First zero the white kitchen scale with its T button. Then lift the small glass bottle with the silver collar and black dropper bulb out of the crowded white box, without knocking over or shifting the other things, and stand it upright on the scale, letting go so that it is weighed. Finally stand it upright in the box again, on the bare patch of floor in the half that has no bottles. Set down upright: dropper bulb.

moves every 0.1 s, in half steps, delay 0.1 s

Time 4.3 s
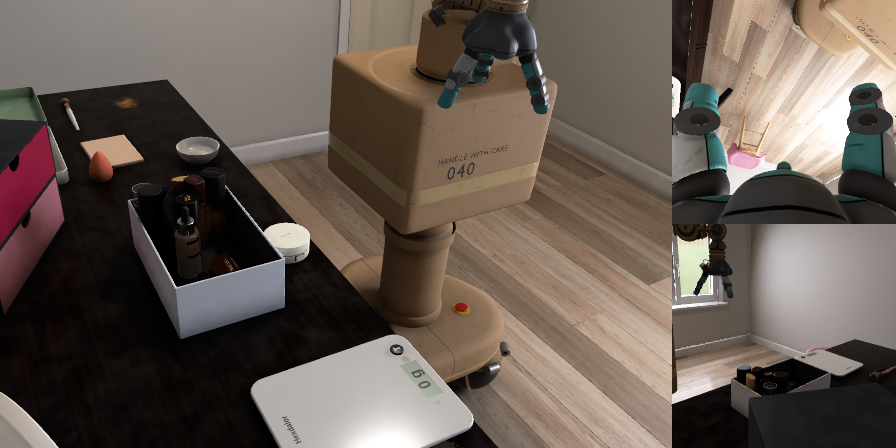C533 R564580478500600500588500548133t500420620i570540620m430540620e567469564

hold
R490508486502502500500t500504500i497498500m503498500
R475520461504506503500t500507500i494496500m506496500
R461534438505508505500t500510500i492495500m508495500
R453540424507510507500t500510499i491495499m509495499
R448544421507512507500t500511499i491495499m509495499
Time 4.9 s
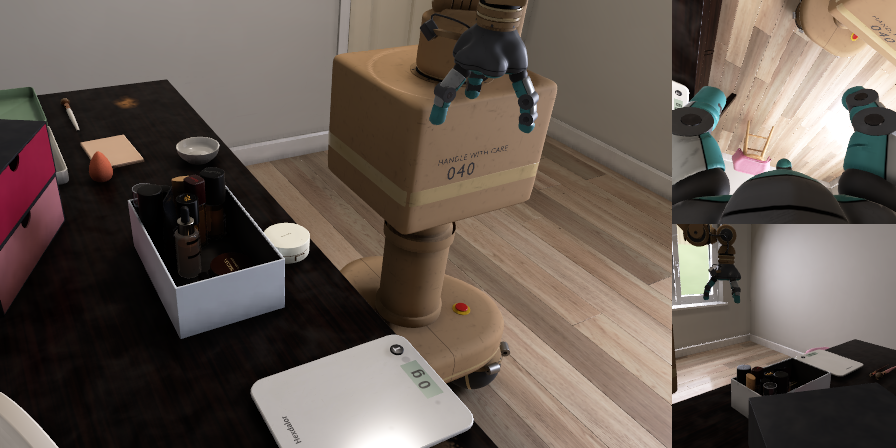C533 R559584471498600502589500545126t500427620i563537620m437537620e566470553

R448544419507512507500t500511499i491495499m509495499
R448544419506510509500t500511500i491495500m509495500
R448544419506510509500t500511500i490494500m510494500
R448544419506512509500t500506500i491495500m509495500
R448544419506512509500t500505500i496497500m504497500
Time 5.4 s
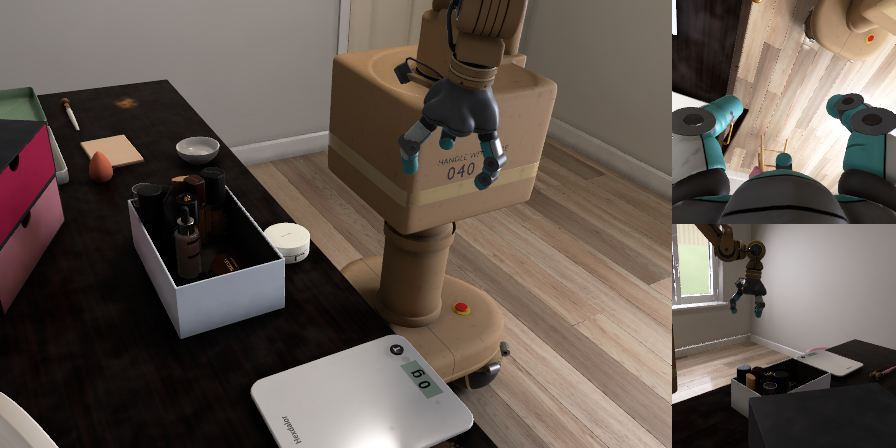C533 R544597447491599510593504535092t500445619i549528620m451528620e561480525

R448544419504512509500t500502500
R448544419504510509500t500507499i493496499m507496499
R448544419504510509500t500502500i498499500m502499500
R450544421504510509500t500504500i495497500m505497500
R451544424503508507500t500499501i501500501m499500501
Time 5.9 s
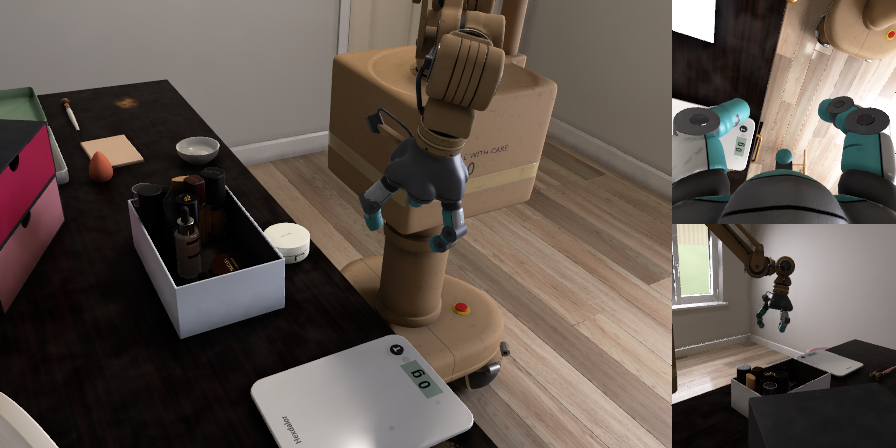C533 R531609426485597517596510526079t500450619i543525619m457525619e556497504

R455544426503506505500
R461540438501504504500
R468534453
R481520472
hold
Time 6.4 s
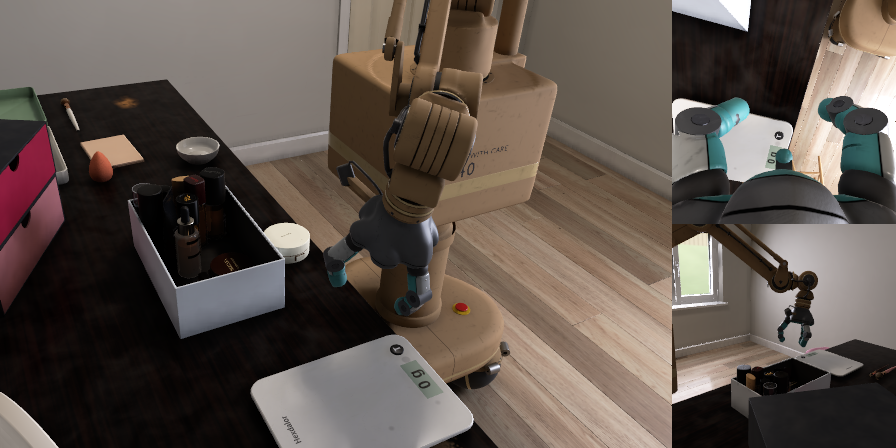C533 R520620410483596520597513522080t500449620i543525620m457525620e550517491

R500500498
hold
hold
hold
R503520496
R503540493
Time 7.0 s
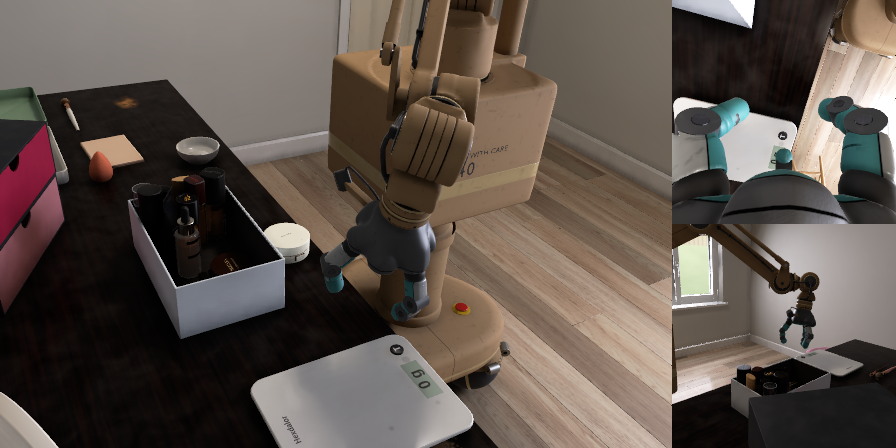C533 R520620409482597519597513522080t500449620i543525620m457525620e550518490

R504550491
R503546493
R503536494
R500526498
R500518500
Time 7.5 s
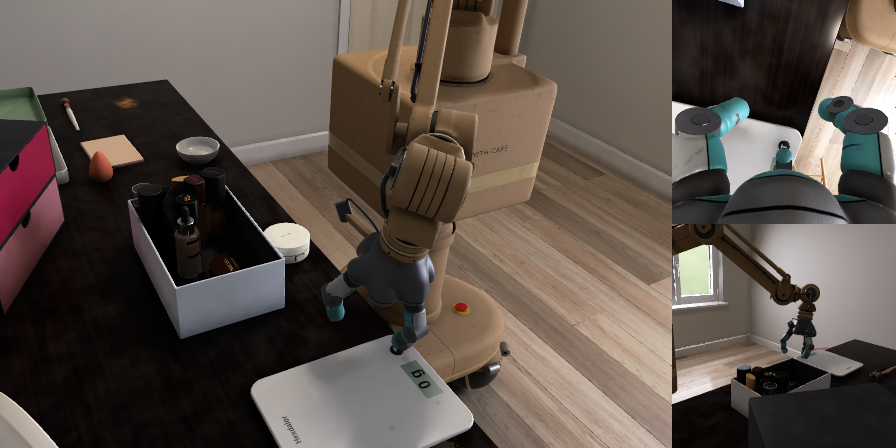C533 R521631407482597519597513522080t500449620i543525620m457525620e550527486

R500516502
R500514502m499500500
hold
Rm497501501
hold
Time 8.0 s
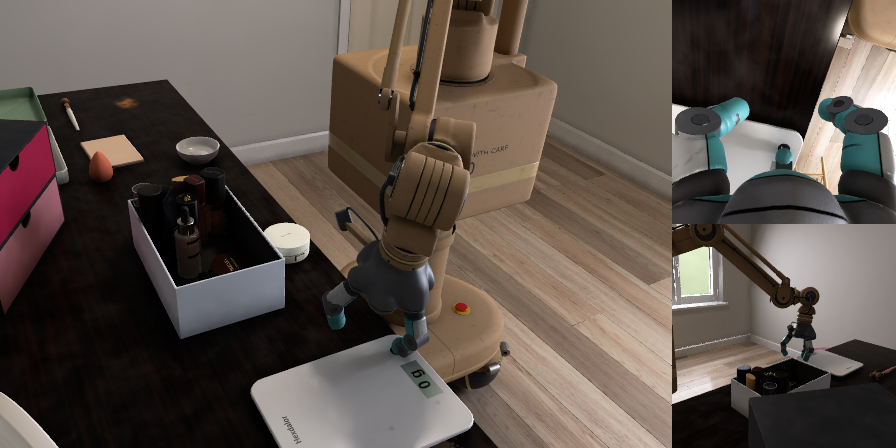C533 R521633407484597518597512522079t500449620i543525620m458524618e549528486

R498504502t500502500i498499500m500500502
R493478503t500506500i495497500m504498502
R489446506t500509499i492495499m507496501
R482416509t500511499i490494499m510494500
R475404512t500511500i490494500m511494500
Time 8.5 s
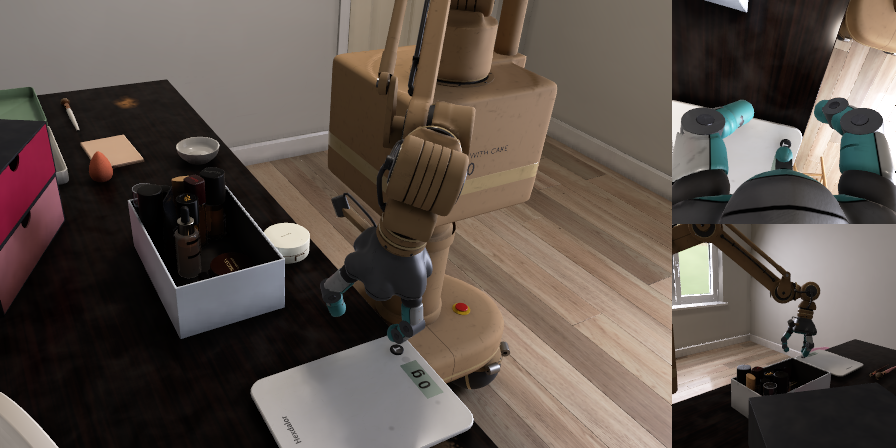C533 R520628407483597519597513522071t500454620i540523620m460523620e549525487

R463406515t500511500i489494500m511494500
R448414519502500500500t500505501i496498500m504498500
R428436523504502503500t500506498i491495496m508495496
R414460527505500505500t500501500i498499500m502499500
R405482527507500505500t500504500i497498500m503498500
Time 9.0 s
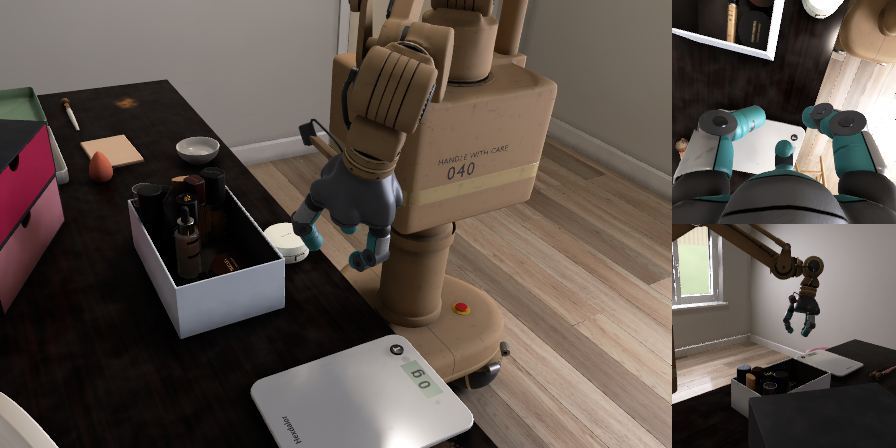C533 R506605412482596521597514522042t500468619i527516619m473516618e546512495

R401494528507500505500t500507498i493496497m507496497
R399502528505500507500t500500501i500500501m500500501
R401502530505500507500t500501500i499499500m501499500
R408504534505500505500t500506497i492495496m508495496
R414510537505500505500t500500501i501501501m499501501
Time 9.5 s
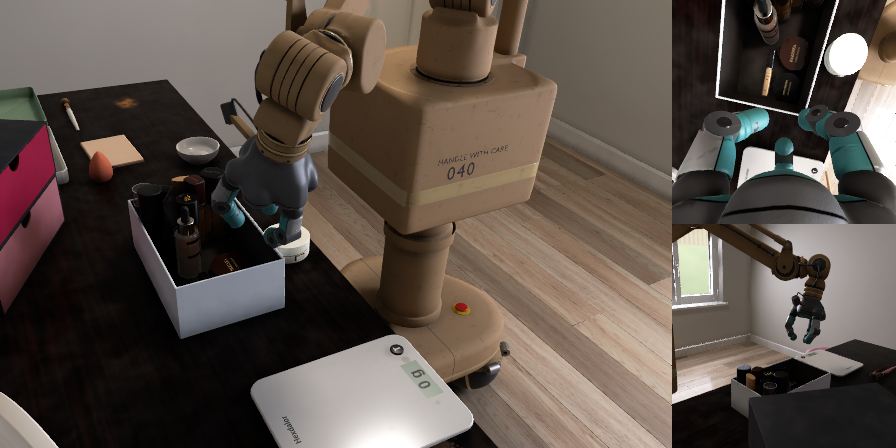C533 R481604420477594526596517523036t500471619i524514619m476514619e536515497

R425514543t500498501
R436516547502500502500
R451516546
R465514536
R480508521
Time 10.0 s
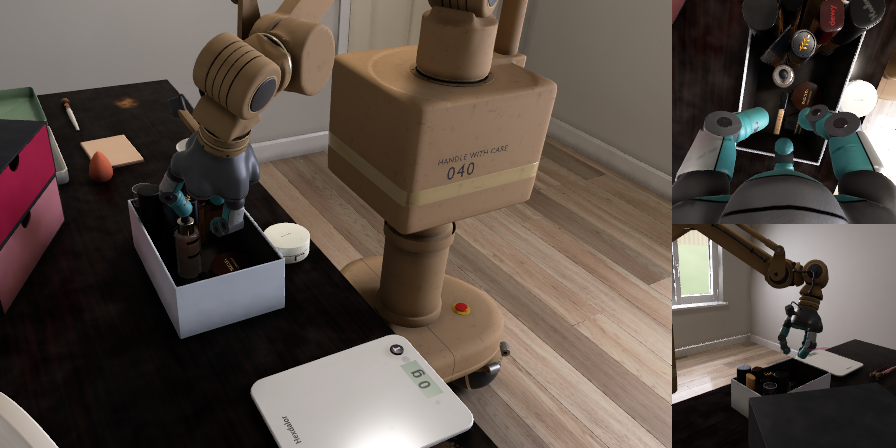C533 R463608431476593528596518523037t500470620i525514620m475514619e527517500

hold
R500500502
hold
R500502502
R495516507
R487534514
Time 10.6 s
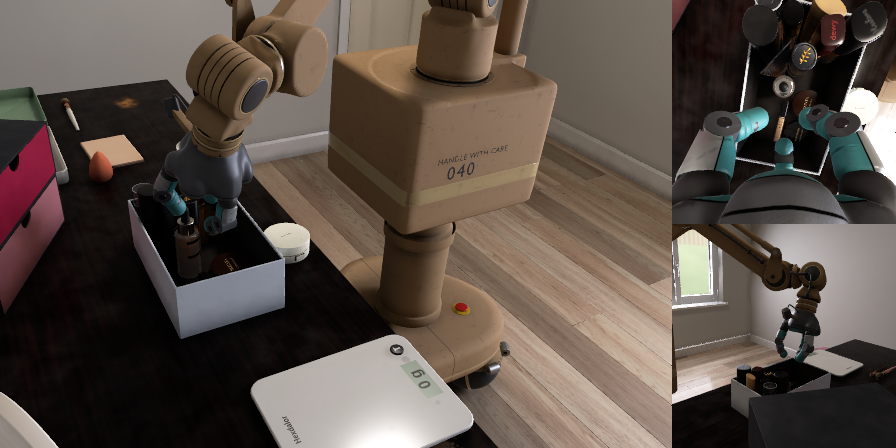C533 R462610433475593528596518523038t500470620i525515620m475515620e526516501

R483544517502502502500
R483544517
R489536514
R492526511
R492520509
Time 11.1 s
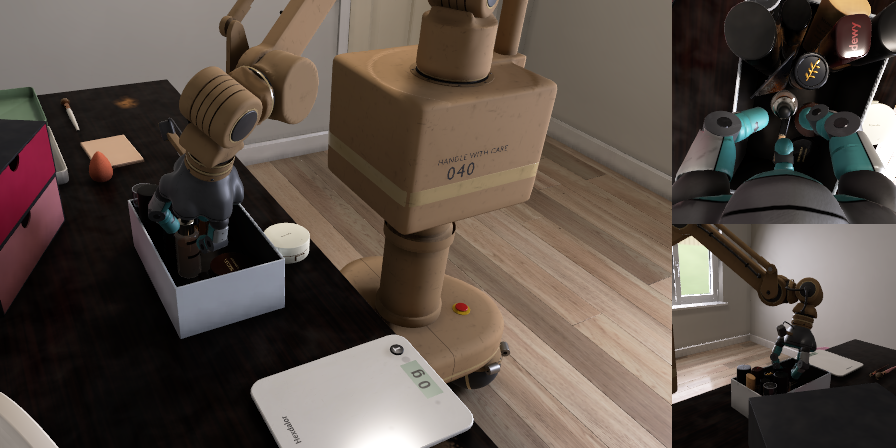C533 R458620437475592529596519523038t500470620i525515620m475515620e523521500

R493516507
R497510506
hold
hold
Rt500502500i498499500m502499500
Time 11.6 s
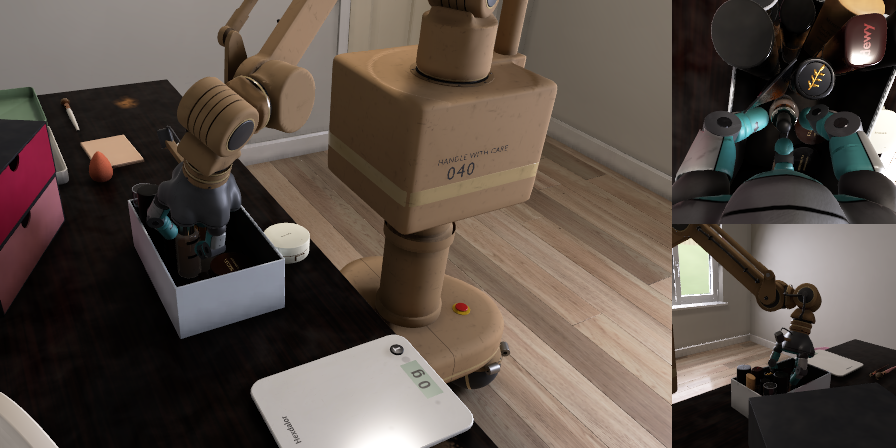C533 R457623438475592529596519523038t500470620i525515620m475515620e522523500

Rt500505500i496497500m504498500
Rt500505500m504497500
Rt500505500i495497500m505497500
Rt500501499i498499499m501499499
Rt500506497i492495495m508496495
Rt500511494i487492491m513492491
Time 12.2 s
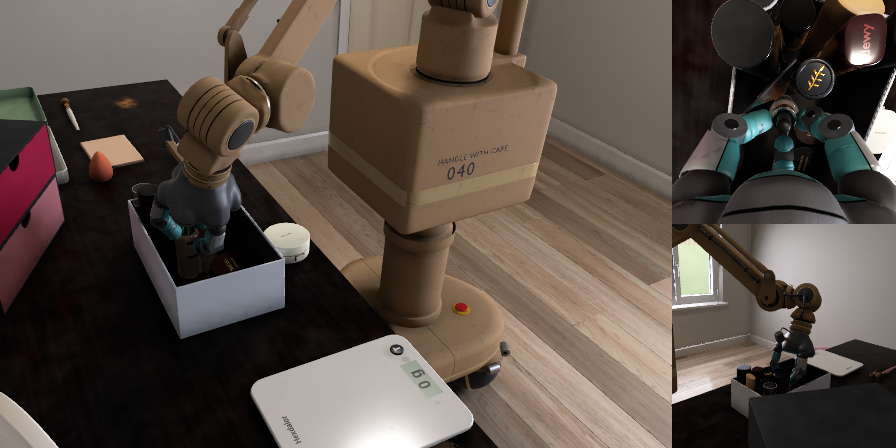C533 R457623438475592529596519523028t500476620i521512620m479512620e522523500

Rt500509495i489494493m510494493
Ri490494493
hold
Rm501500500
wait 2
R502482498t500508496i489494493
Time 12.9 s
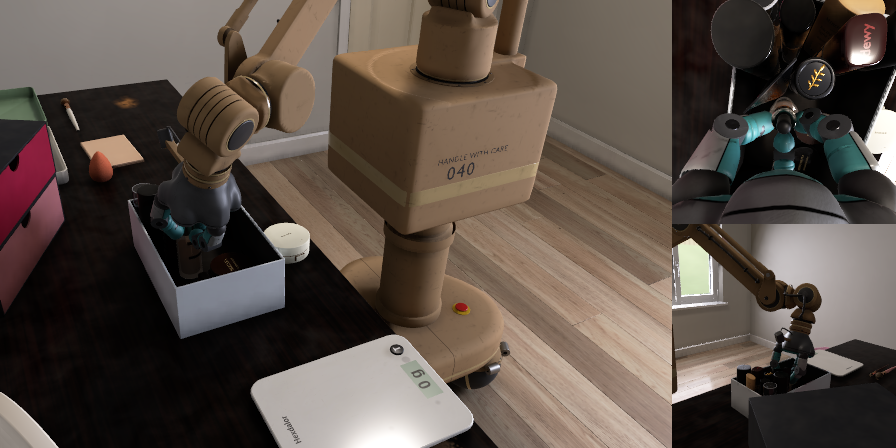C533 R457623438475592529596519523016t500478618i519511618m490506612e522523500

R505462493i489493492m501499499
R510444488
R516432481t500509495
R523424476t500510494i487493490m502499498
R526422472i486492490m503499498
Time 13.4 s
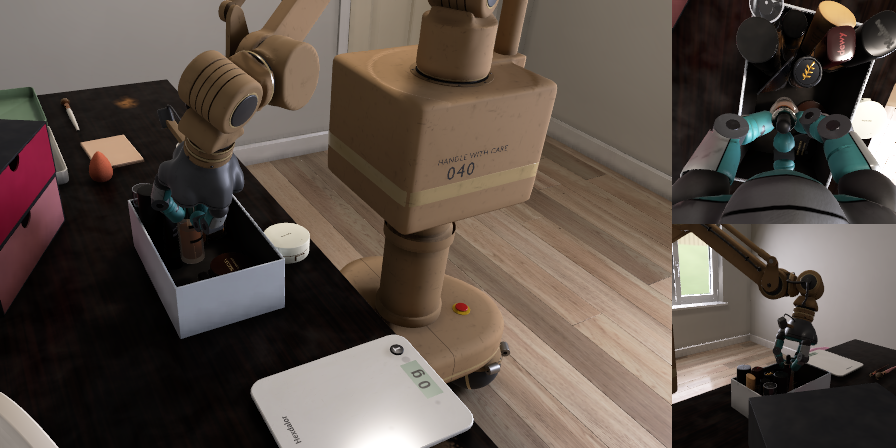C533 R459613435475592529596519522016t500478619i519511619m491505612e524518501

R523430476
R515448483
R510470492i487492490m500500501
hold
Rt500509495i488493491m499501501
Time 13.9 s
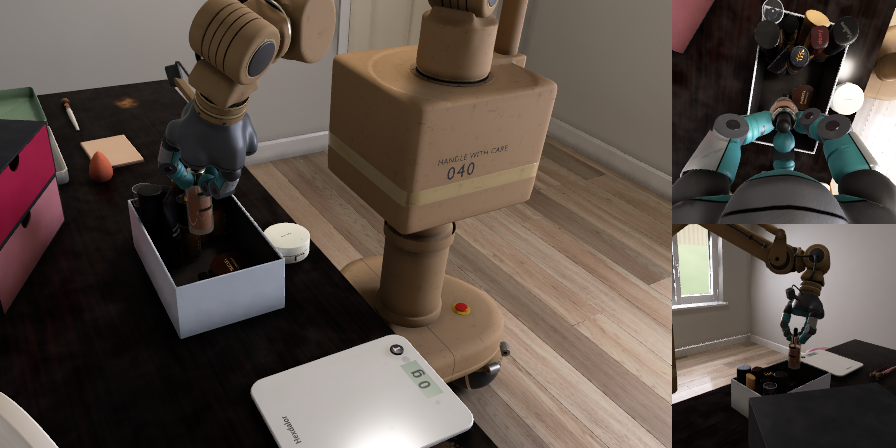C533 R464597430475592529596519522014t500478618i519511619m493504610e529512502

hold
R503500496500498500500t500508495i489494492m498501501
R520498481498490500500
R542498463498482498500
R561498444498474498500
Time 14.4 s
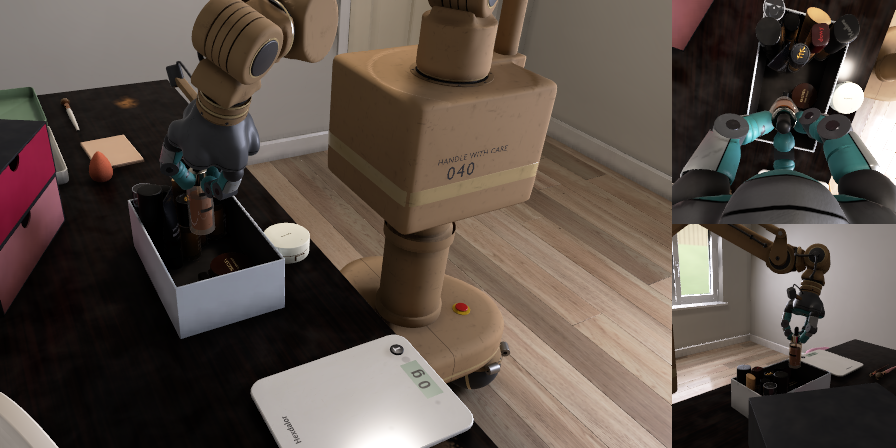C533 R465597428474593527595519525015t500478618i519511619m491505612e529512502

R571498434498468498500t500509495m501500500
R576498431498466498500i488493491m501499499
R576496431498464498500
R576498429498464500500
R578498429498464500500
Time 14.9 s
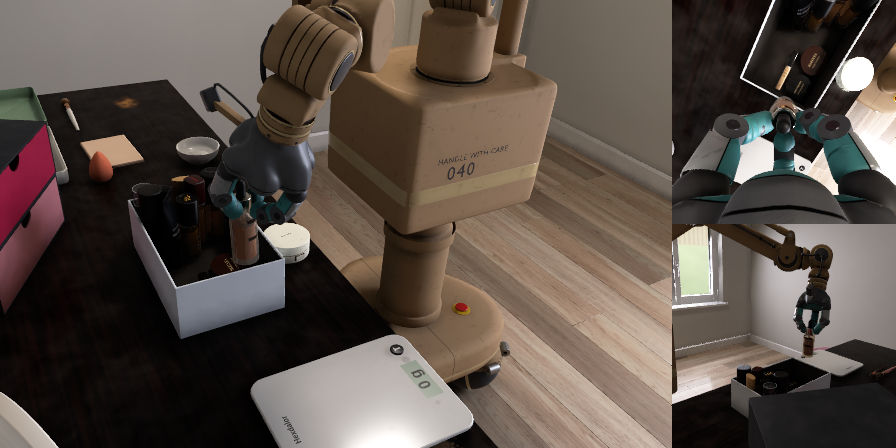C533 R483597412470593519585517550015t500478619i519511619m492505612e538513497

R578496429498464502500
R576496431500466502500
R576500429500466502500
R576506431500466502500
R566524441500472502500
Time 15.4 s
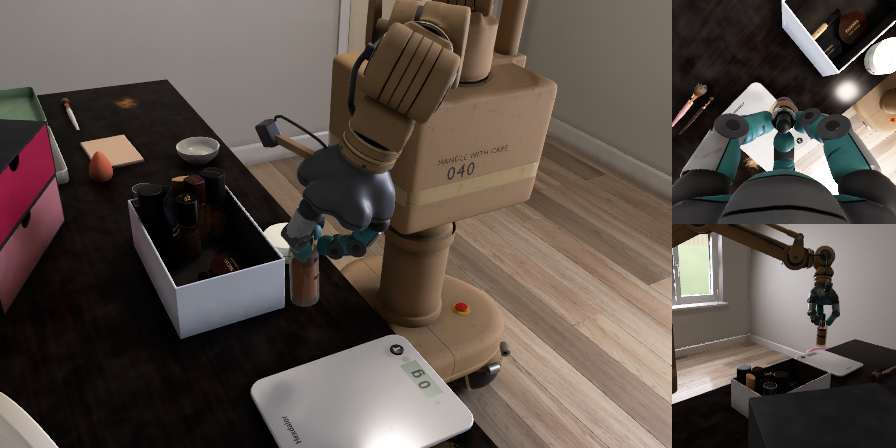C533 R501597395465593509567518572015t500478619i519511619m492505611e548518490

R552546453500480502500
R535564466500490502500
R524570478
R517568487
R512560490
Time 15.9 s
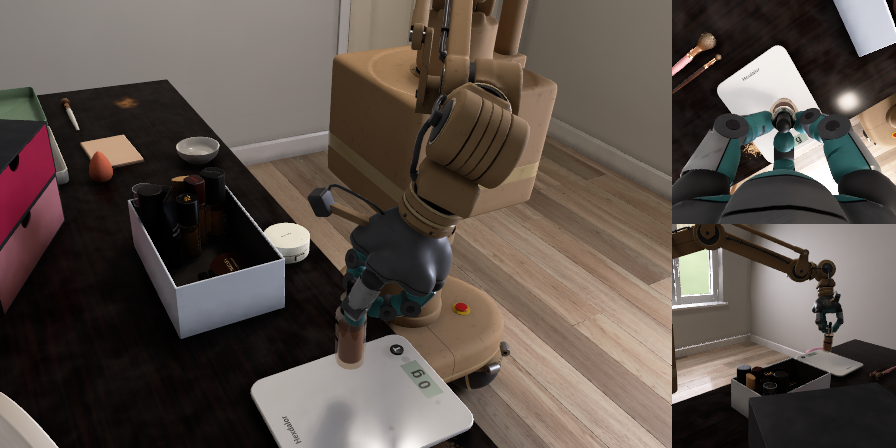C533 R516609382462592502552519583015t500478619i519511619m492505611e554532484

R507542495
R502526500
R500510502
Ri489493492m499500501
hold
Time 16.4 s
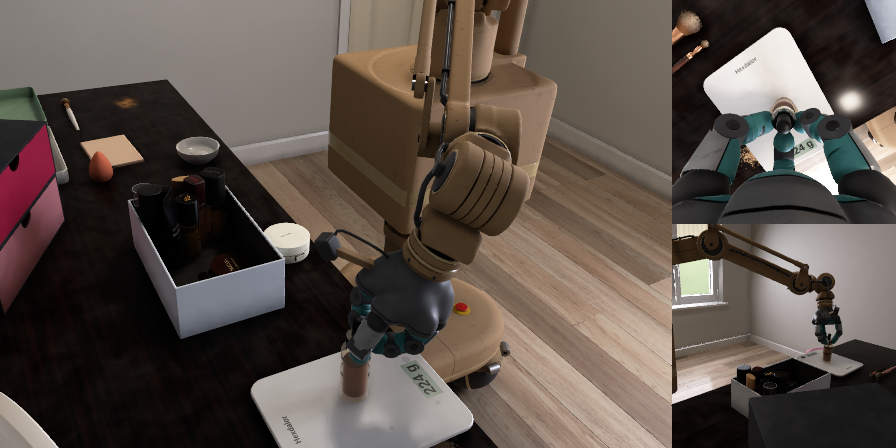C533 R518619380462592502552519583015t500478619i519511618m492505611e554539481

hold
Rt500507496i492495494m500500499
Rt500502499i497498498m500500499
Rt500499500i500500499
Ri500500499m499501501
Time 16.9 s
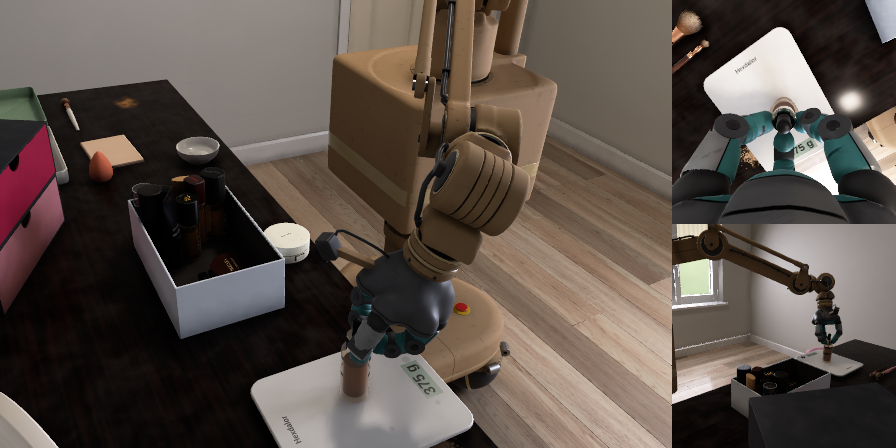C533 R518619380462592502552520583015t500478619i519511619m492505611e554539481

Rt500499500i500500499
Rt500499500i501500500m498501501
Rt500497500i502501500m497502501
Rt500492500i506504501m490506504
R500500500t500489500i510505501m485508506
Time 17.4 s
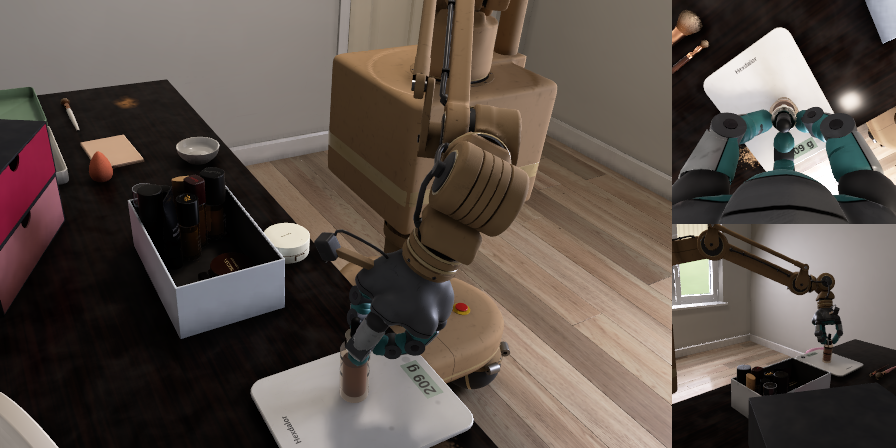C533 R518619380462592502552519583019t500476619i521512619m490506612e554539481

Rt500493501i507504501m485508506
Rm489507504
hold
R498498500498498498500m495503502
R494496501492498486500
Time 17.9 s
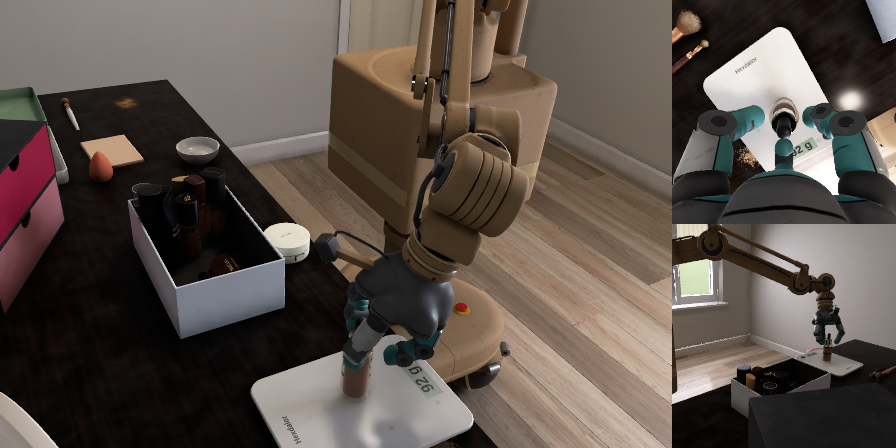C533 R518620380462592502552519583044t500466620i529517620m474515618e554539481

R490492500486498477500
R487490502481498470500
R487492504480496468500
R487494506480496468500
R488498510480496468500
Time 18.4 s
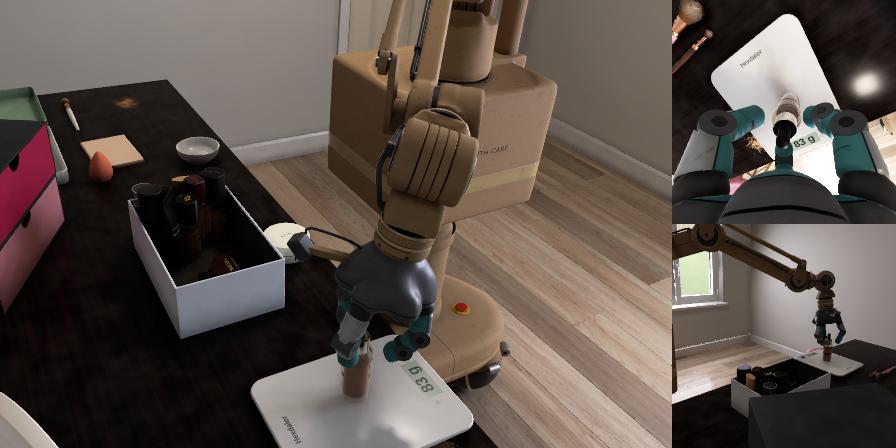C533 R515618380481598490554519582046t500466620i529517620m471517620e548531485

R490500512480496468500
R491502515479496470500
R493504515483498472500
R493504513486498477500
R497502507490498486500
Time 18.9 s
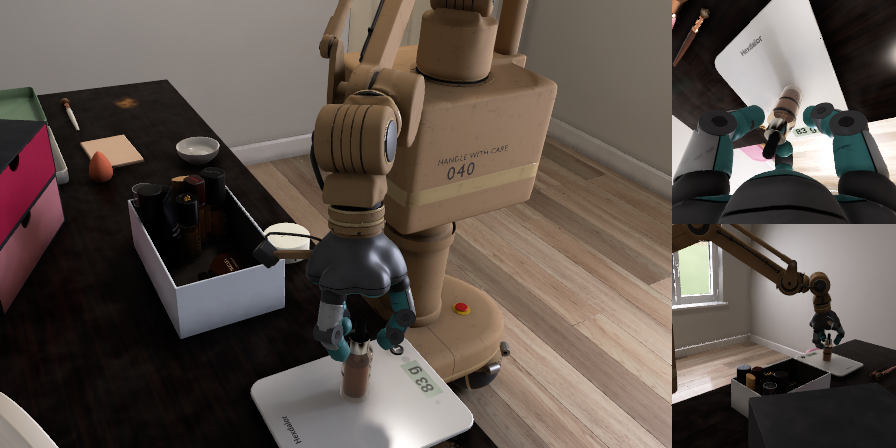C533 R513619383508596473556518581046t500466620i529517620m471517620e540524490

hold
hold
hold
Rt500502500i498499500m502499500
Rt500506500i495497500m505497500
Rt500509500i493496500m508496500
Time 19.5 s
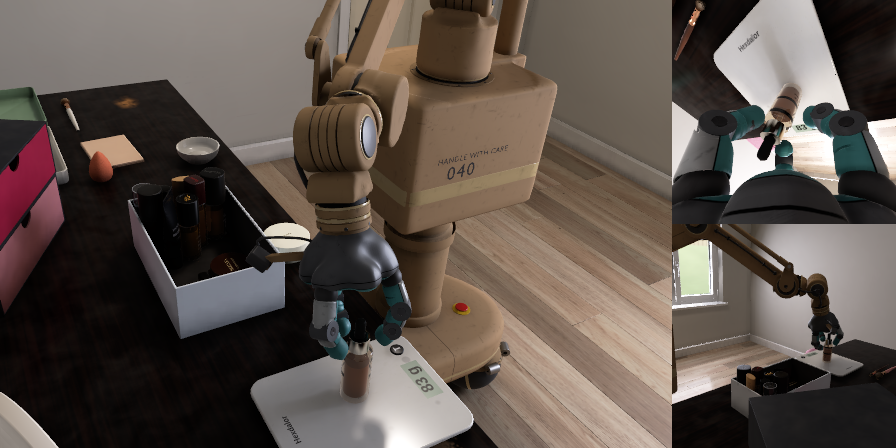C533 R513619384514594469557518580046t500466620i529517620m471516620e538523491

Ri491495500m506497500
Rt500506500i495497500m505497500
Rt500505500i495497500m505497500
Rt500506497i493496496m507496496
Rt500510494i488493491m513493491
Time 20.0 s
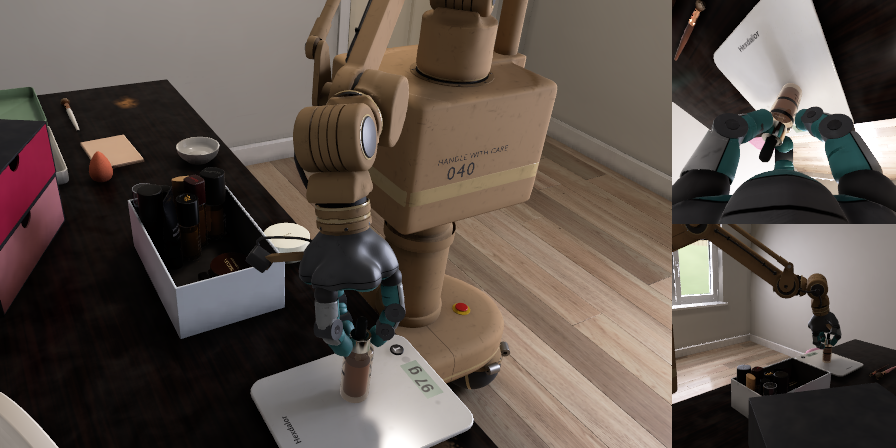C533 R513619384514594469557518580028t500476620i521512620m478512620e538523491

Rt500511493i488493490m514492489
Rt500508495i493496495m511493492
Ri498499498
Rt500508495m512493492
hold
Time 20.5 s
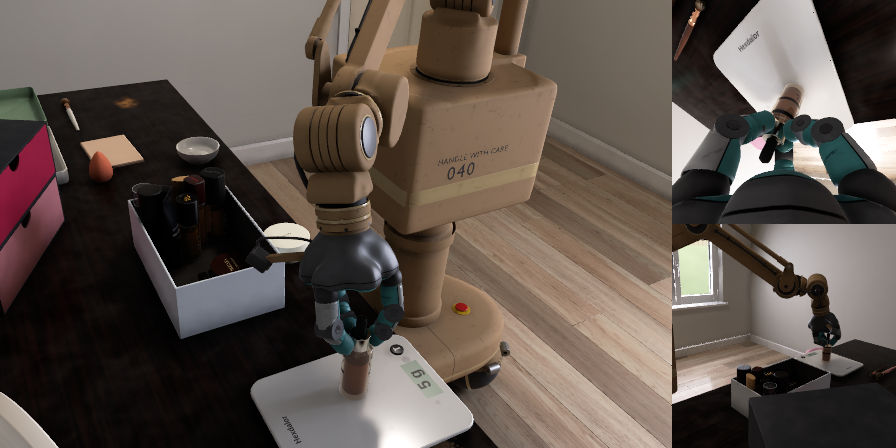C533 R513619384514594469557518580016t500478619i509505612m480511619e538523491

R500494502t500509494m512493491
R498472502i499499500
R495446505t500510494m513492490
R486424512i498499498m514492489
R479416516i498499498m515492489
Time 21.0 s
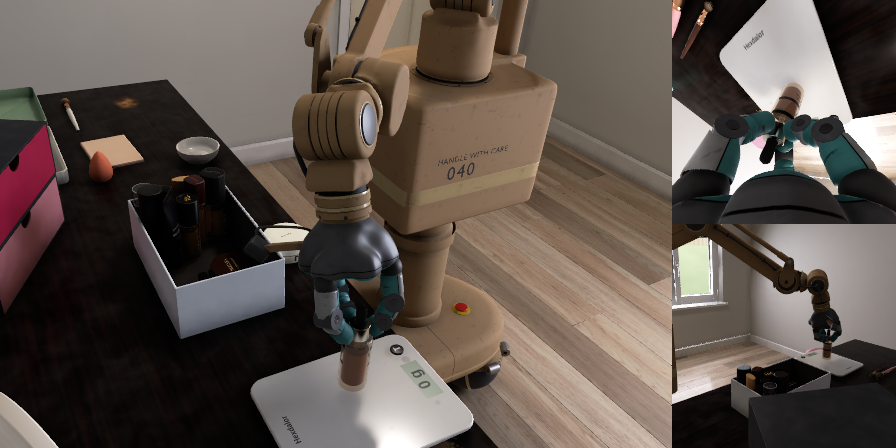C533 R512614384514594469557518580016t500478618i509505612m480511619e539520492

R477424516
R481442513
R490468508
hold
R500498500
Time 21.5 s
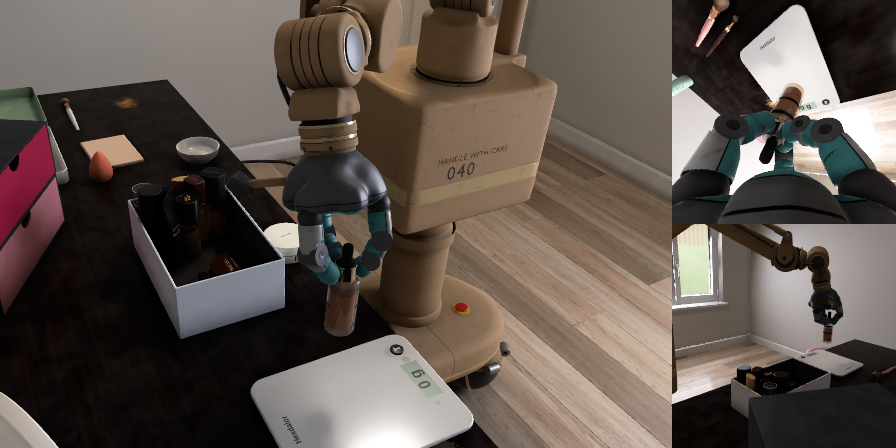C533 R508597388514594469557518580015t500478618i508505611m481511619e538511498

hold
hold
R485498514502514498500
R471498525506526499500
R460496531506532499500
R460498531506534499500
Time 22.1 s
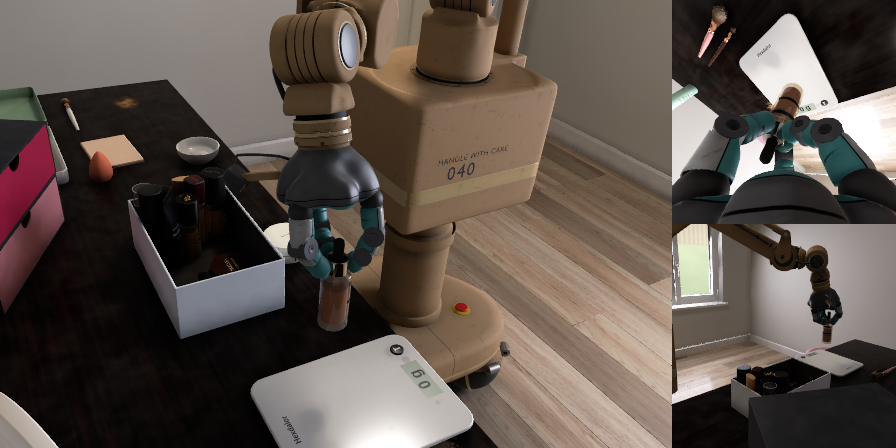C533 R506597389513594469562517577015t500478618i508505611m481511619e538509499

R459498533506536501500
R459496533506536501500
R459496533504536501500
R459498533504536501500
R459498533504536501500
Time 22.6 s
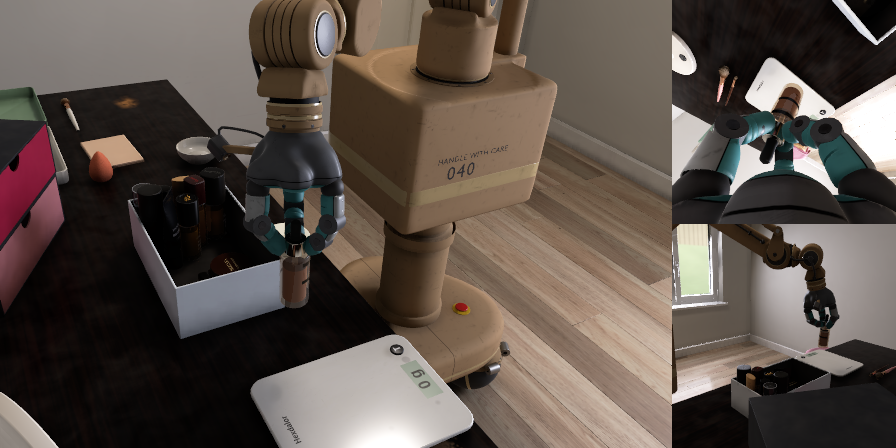C533 R494597398503596472584513552015t500478618i508505611m481511619e536506503

R459496533502536502500
R459496533502536502500
R459496533502536502500
R457498533500536502500
R459498533500536502500
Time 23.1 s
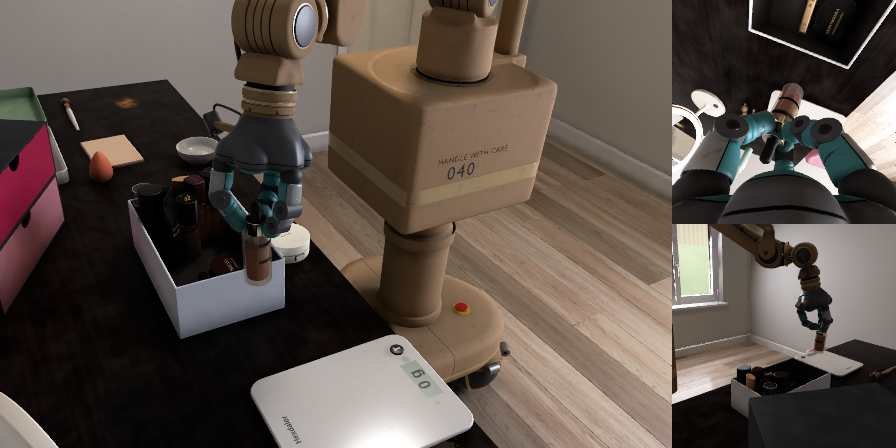C533 R483596407492596474597513522015t500478618i508505611m481511619e534502507

R459496533500536502500
R459498533498536502500m513492490
R459498533497536504500i498499498m513492490
R459498533497536504500
R459496533495536503500
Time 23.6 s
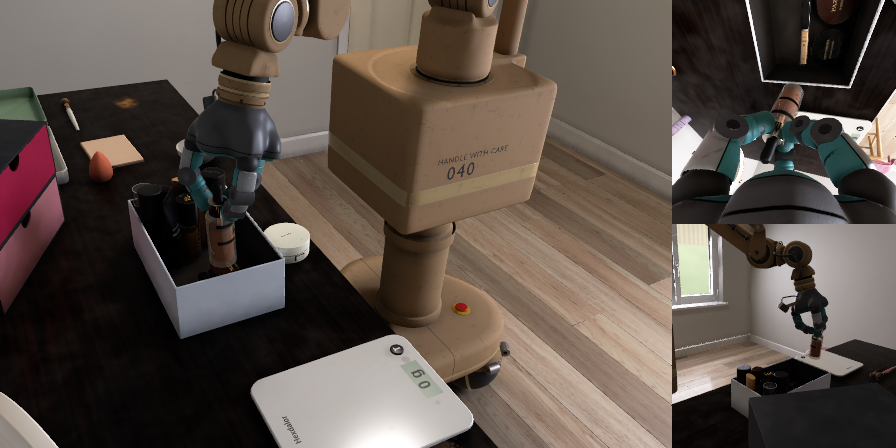C533 R472596415483596477598515489015t500478618i508505611m481511619e532500510

R459500533495534503500
R464518530495532503500
R469540525495528503500
R481556515498516502500
R493564507500506502500
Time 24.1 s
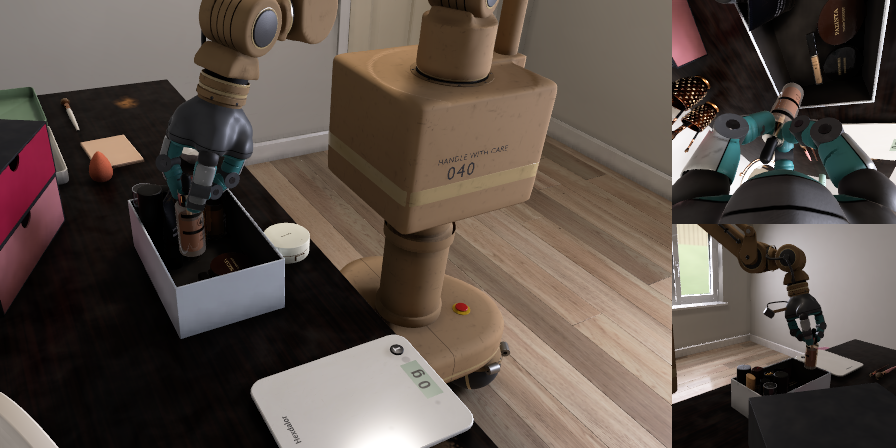C533 R462600423474594479590516460015t500478618i508505611m481511619e529500512

R500568502
R500566500500500500500
R500562500
R500556500
R502540500
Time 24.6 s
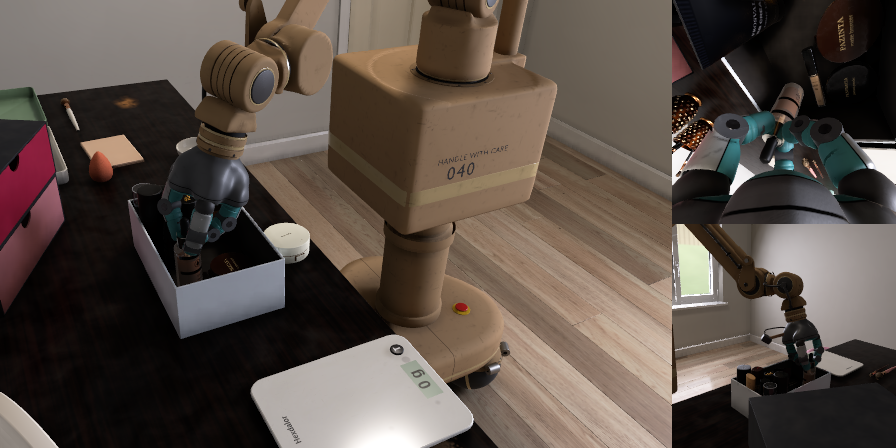C533 R461618424473594479589517458015t500478618i508505611m481511619e525509507

R502526500t500509495i497498498m513491490
hold
R500504500
hold
hold
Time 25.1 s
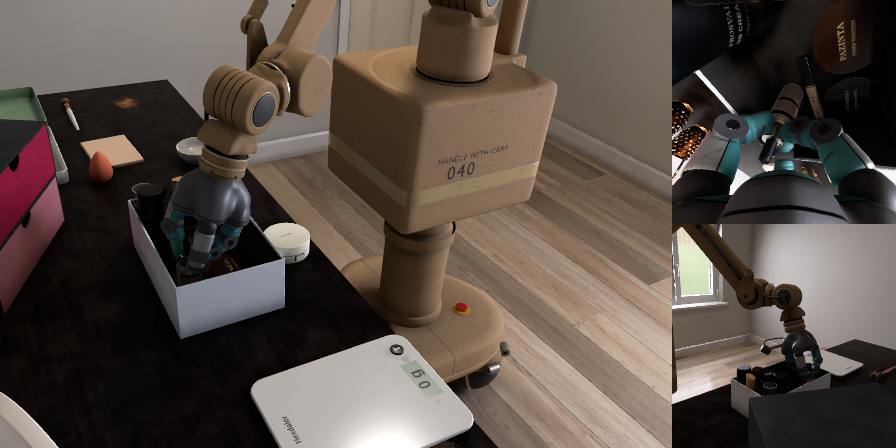C533 R461623424473594479589517458015t500478619i508504611m481511619e523513505

Rt500505498i499499499m507495496
Rt500501500i499500500m501500500
Rt500499500i501500500m499500500
hold
Rt500499499i502501500m500500499
Rt500499499m499500499
Rt500495500i506503502m496502500
Rt500493500i511507506m494503500
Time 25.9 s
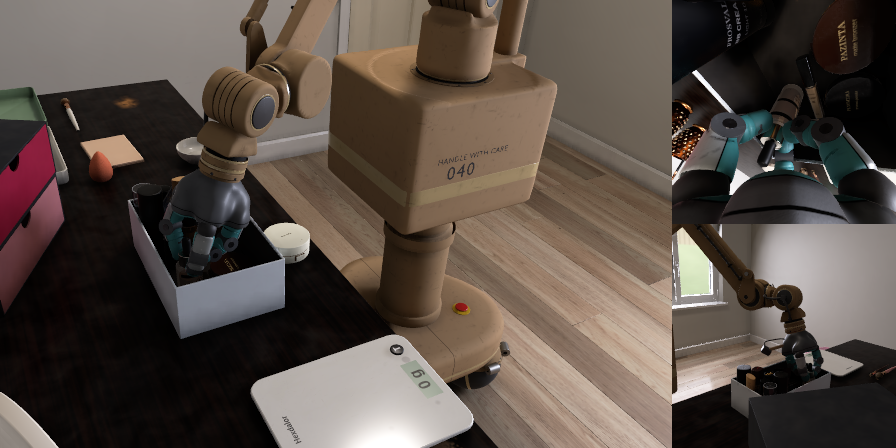C533 R461624424473594479589517458019t500475619i509505610m479512619e523513504

Ri513508507
Rt500497501i512507507m497502501
R502486502t500500501i509505505
R505462505
R511440508
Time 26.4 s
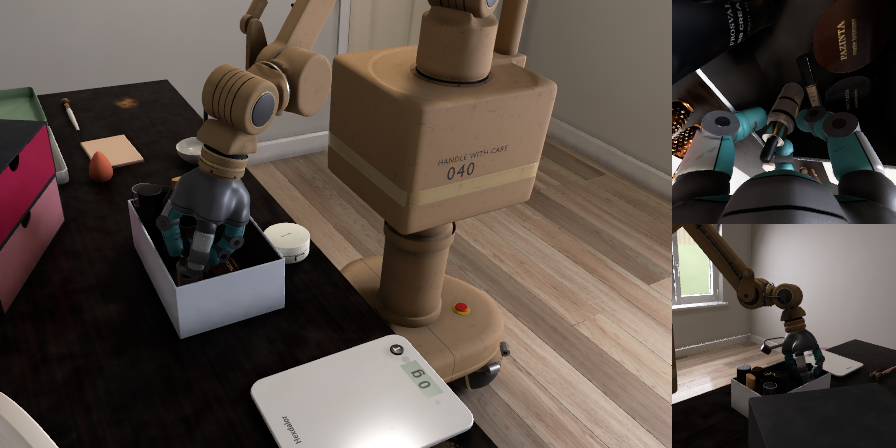C533 R461623424473594480589517458038t500469619i523513618m473515620e524513505

R516430511
R521424516t500497500i504502500m498501500
R530416522t500493500i507504500m495503500
R532420524t500490500i509505500m492505500
R528434522
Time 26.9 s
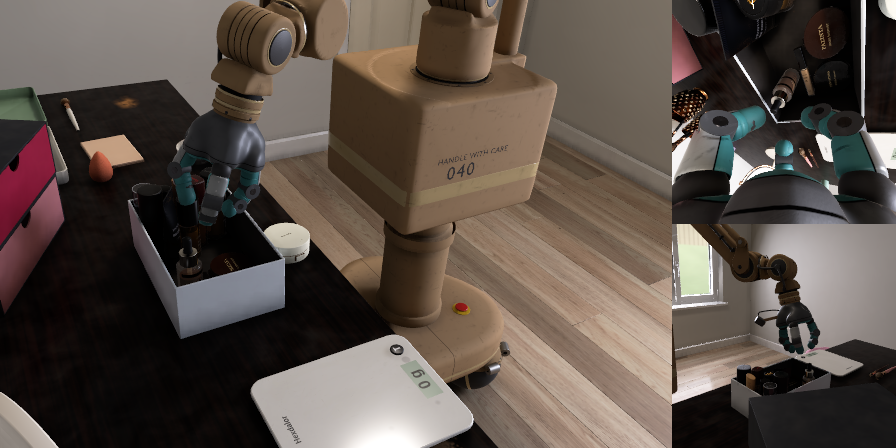C533 R467603428473594480589517458047t500466620i529516619m471517620e530499513

R518458514i505503500
hold
R502496500
hold
hold
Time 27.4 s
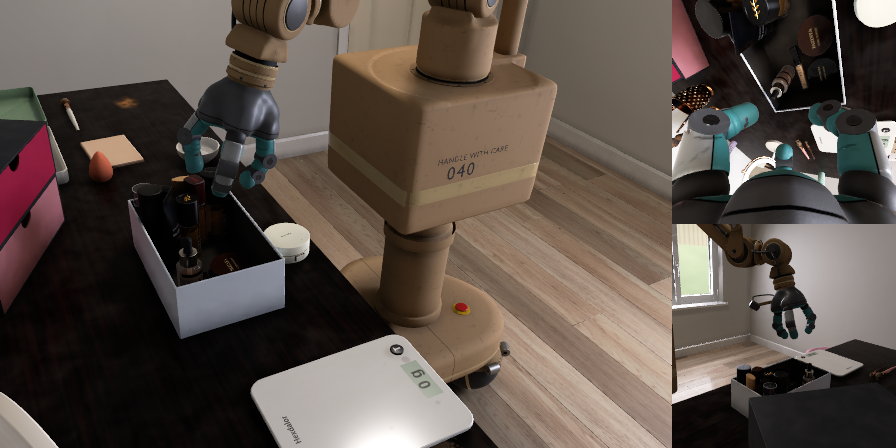C533 R470595431473594480589517458060t500460620i534520619m465520620e534492518

hold
hold
hold
hold
hold
